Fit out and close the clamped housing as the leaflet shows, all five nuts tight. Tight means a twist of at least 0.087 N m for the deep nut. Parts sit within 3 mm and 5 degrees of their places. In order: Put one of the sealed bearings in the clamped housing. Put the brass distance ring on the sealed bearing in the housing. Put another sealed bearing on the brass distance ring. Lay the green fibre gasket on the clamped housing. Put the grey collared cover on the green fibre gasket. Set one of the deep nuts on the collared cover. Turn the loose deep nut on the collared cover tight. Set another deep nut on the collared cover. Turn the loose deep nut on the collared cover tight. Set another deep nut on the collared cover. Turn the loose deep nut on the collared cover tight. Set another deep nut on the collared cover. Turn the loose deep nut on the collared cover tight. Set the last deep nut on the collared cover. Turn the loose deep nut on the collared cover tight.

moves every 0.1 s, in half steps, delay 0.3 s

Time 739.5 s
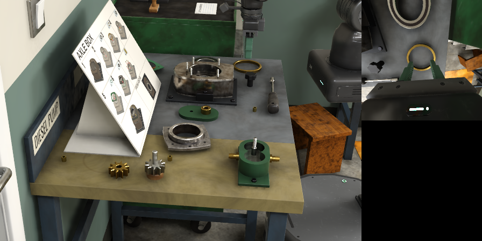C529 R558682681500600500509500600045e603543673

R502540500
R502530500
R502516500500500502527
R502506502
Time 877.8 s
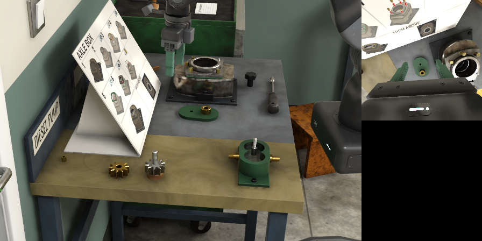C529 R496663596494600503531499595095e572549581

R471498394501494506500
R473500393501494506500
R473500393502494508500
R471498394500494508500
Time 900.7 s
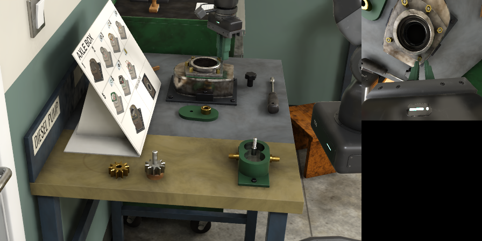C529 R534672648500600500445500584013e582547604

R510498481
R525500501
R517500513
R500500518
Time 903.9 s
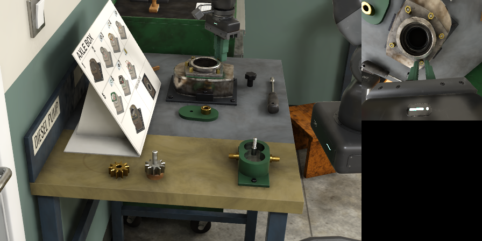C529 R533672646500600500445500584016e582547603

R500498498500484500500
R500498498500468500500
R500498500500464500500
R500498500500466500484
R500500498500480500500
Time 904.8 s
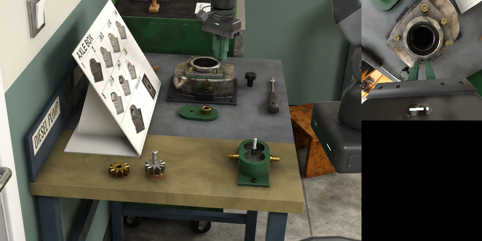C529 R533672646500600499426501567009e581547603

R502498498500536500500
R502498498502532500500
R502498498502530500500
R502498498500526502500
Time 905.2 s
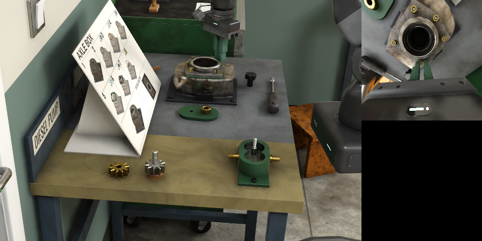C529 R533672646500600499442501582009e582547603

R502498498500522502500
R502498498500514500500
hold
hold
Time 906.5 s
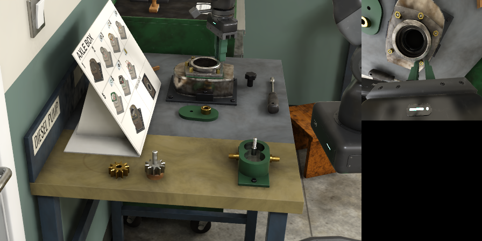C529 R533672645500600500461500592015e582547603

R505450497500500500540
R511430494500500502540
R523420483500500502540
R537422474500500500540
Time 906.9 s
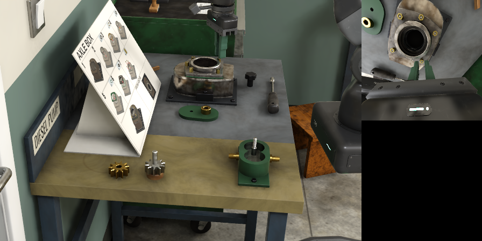C529 R533664645500600500461500592015e585545601

R550436465500500498540
R557454459500500498540
R555474462500498500540
R546488468500500500540
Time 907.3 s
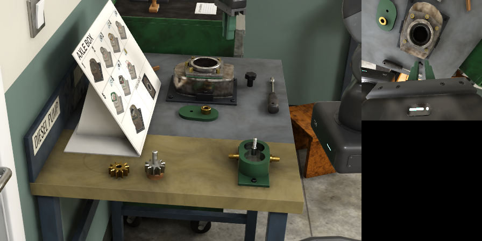C529 R540650640500600500461500592029e600538593

R532494477500500500540
R519498486500500500534
R509500494
hold
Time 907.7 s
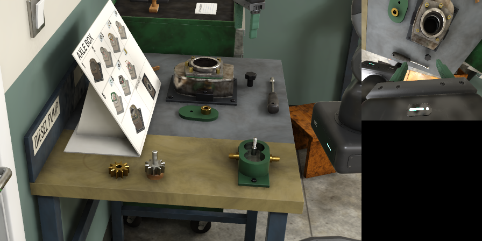C529 R551646633499600501461499592105e612535587

hold
hold
hold
hold
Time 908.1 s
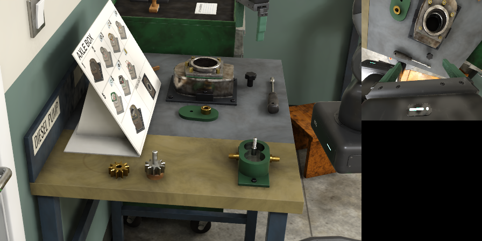C529 R551646633500600500461500592110e613535587

hold
hold
hold
hold
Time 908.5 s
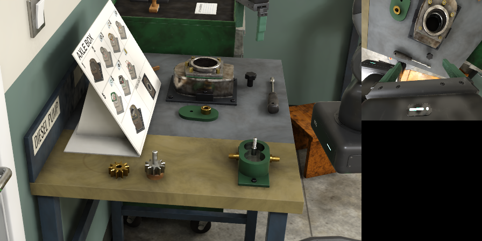C529 R551646633500600500461500592110e613535587

hold
hold
hold
hold
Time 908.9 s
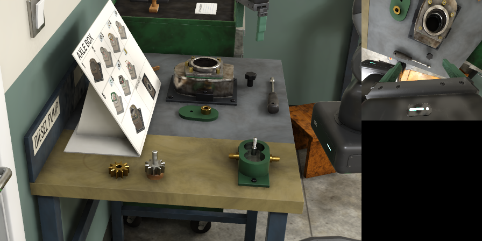C529 R551646633500600500461500592110e613535587

done
